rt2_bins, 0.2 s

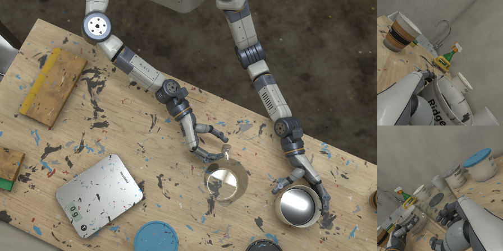R 441 349 88, -13 96 -24, 99 13 1, 31, tips 15 24 124, 21 70 125, 4 70 125, -12 71 122, -27 73 109. L 493 611 64, 100 3 -7, 3 -100 0, 96, tips 15 26 115, 21 -120 116, 4 -120 117, -12 -121 112, -28 -117 92. Camera 664 357 1269, -20 -10 -97, -42 91 -1

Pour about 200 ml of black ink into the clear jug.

0 128 131 128 128 128 128 172 128 128 128 128 128 128 128 128 128 128 128 128 128 128 128 132 128 127 128 128 128 0 128 128 128 128 128 128 128 128 128 128 128 128 128 128 128
